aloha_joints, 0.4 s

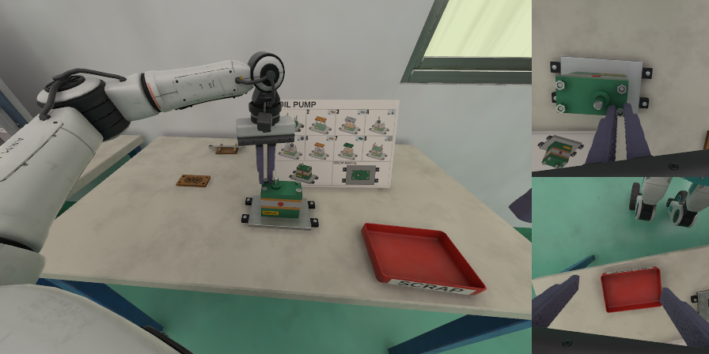R joints 145 47 -116 96 -52 103 -135, 400 -259 273, 0 1 -100, 0 100 1, 128. L joints 104 37 -92 88 -79 97 -97, 503 191 120, 1 0 -100, -52 85 0, 12. Torso joints 299. Base. Head 24 38. Camera 149 35 430, 72 32 -62, 40 -92 0
[1.823, 0.646, -1.603, 1.539, -1.379, 1.693, -1.689, 0.09, 2.537, 0.819, -2.031, 1.684, -0.911, 1.790, -2.353, 1.00, 0.299, 0.000, 0.000, 0.000, 0.414, 0.668]

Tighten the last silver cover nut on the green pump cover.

[1.821, 0.645, -1.600, 1.544, -1.379, 1.694, -1.716, 0.21, 2.537, 0.818, -2.031, 1.683, -0.911, 1.791, -2.353, 1.00, 0.299, 0.000, 0.000, 0.000, 0.412, 0.667]
